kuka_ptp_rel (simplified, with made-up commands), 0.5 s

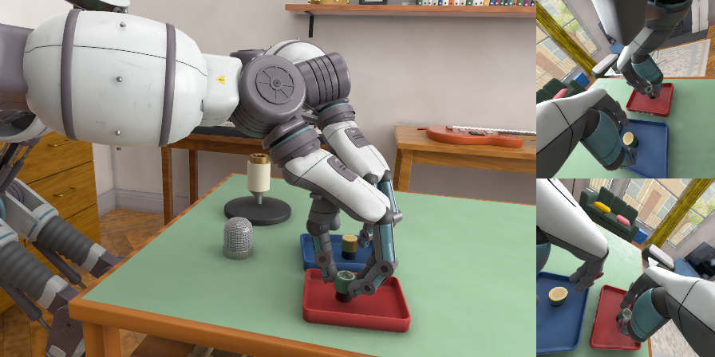R joints -26 111 60 97 70 -58 52, 819 -510 48, 0 0 -100, 95 -30 0, 19, tips 21 38 153, 30 77 154, 5 76 154. L joints 131 -7 -91 62 77 -58 30, 830 -375 58, 0 1 -100, -72 69 1, 48, tips 22 -23 153, 29 -92 154, 6 -92 155. Torso joints 269. Camera 780 -1011 323, -13 95 -29, 99 15 3

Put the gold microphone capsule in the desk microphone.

R: PTP_REL {A1 -0.74, A2 0.05, A3 -0.37, A4 -0.01, A5 -0.60, A6 0.89, A7 0.59}
R: GRIP(3.5)
R: SET_thumb({thumb_x 1.4, thumb_y 4.1, thumb_z -1.5})
R: SET_index({index_x 0.5, index_y -2.0, index_z -0.7})
R: SET_middle({middle_x 0.5, middle_y -1.1, middle_z -0.6})
L: PTP_REL {A1 -0.39, A2 -0.08, A3 -1.17, A4 -0.06, A5 0.02, A6 1.09, A7 0.34}
L: GRIP(44.6)
L: SET_thumb({thumb_x 0.1, thumb_y -1.6, thumb_z 0.0})
L: SET_index({index_x 0.1, index_y 1.0, index_z 0.0})
L: SET_middle({middle_x 0.0, middle_y 1.4, middle_z 0.0})
